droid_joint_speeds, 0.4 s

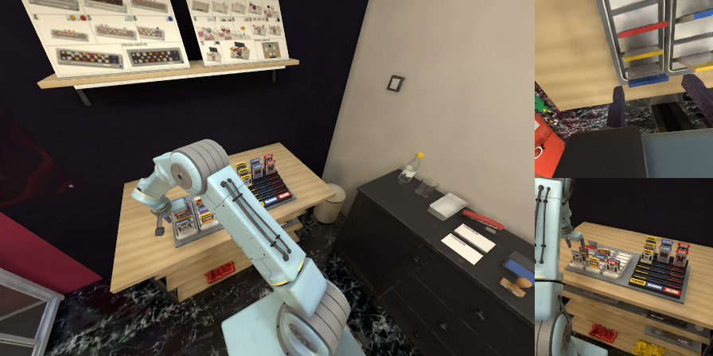R joints -23 46 13 87 -35 49 34, 590 297 131, 16 -1 -99, 0 -100 1, 72. Torso joints 583. Base. Camera 15 146 740, 67 -35 -65, -46 -89 0

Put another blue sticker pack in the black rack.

[-0.02, 0.13, -0.05, 0.05, 0.01, -0.21, 0.11, 0.00, 0.000, 0.000, 0.000, 0.000]
